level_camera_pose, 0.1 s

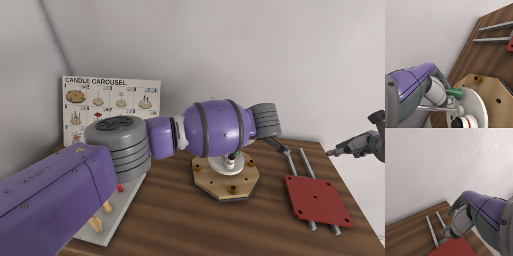R 413 341 362, -31 81 49, 84 0 54, 22, tips 15 21 125, 15 73 126, 6 43 74, -10 40 66. L 152 392 437, -31 93 21, -47 4 -88, 9, tips 15 -31 124, 15 -65 125, 7 -45 64, -10 -43 55. Base. Head 9 36. Camera 1314, 0 59 81, 100 0 0
R603585340469581549584500554022t500500500i500500500m500500500r500500500 L538598359469593521453504412009t500500500i500500500m500500500r500500500 B500500500 E500500

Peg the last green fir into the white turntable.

L538598359469593521453505412018t500507500i500495500m500502504r501502506
